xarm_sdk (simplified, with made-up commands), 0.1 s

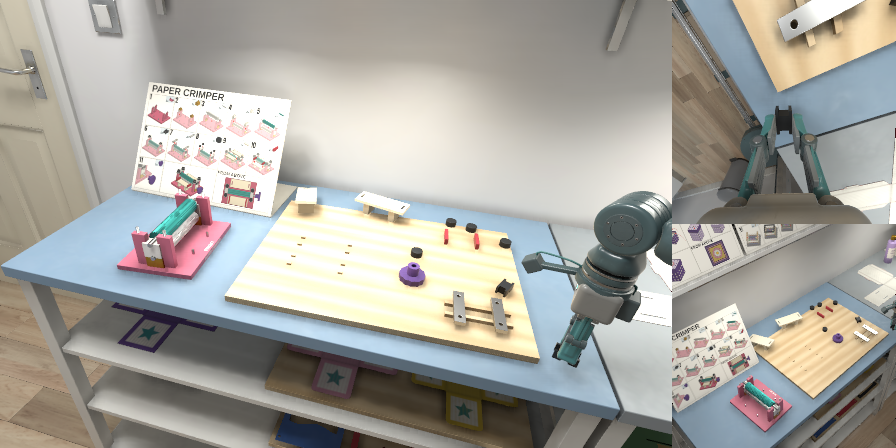R 552 -418 57, 0 0 -100, -36 -93 0, 20. Base. Camera 835 96 529, 17 -84 -52, -97 -23 5
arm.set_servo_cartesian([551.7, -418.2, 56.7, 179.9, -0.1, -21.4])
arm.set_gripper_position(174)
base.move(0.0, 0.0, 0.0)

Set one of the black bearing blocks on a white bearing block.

arm.set_servo_cartesian([589.3, -423.7, 93.7, 179.9, -0.1, -12.9])
arm.set_gripper_position(2)
base.move(0.2, 0.0, 0.0)
